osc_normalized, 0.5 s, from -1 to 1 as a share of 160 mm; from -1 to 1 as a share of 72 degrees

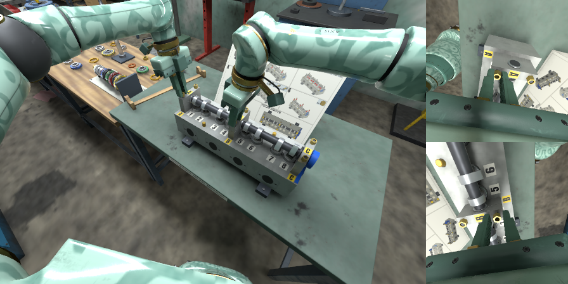R 510 27 188, 4 9 -99, -91 42 0, 22. L 598 216 190, -9 -18 -98, 90 -43 0, 12. Base. Head 12 52. Camera 153 16 532, 60 13 -79, 21 -98 0

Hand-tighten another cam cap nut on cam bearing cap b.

[0.003, 0.007, 0.000, -0.060, 0.006, 0.571, 0.60, 0.000, 0.000, 0.000, 0.000, 0.000, 0.000, 1.00, 0.000, 0.000, 0.000, 0.000, 0.000]
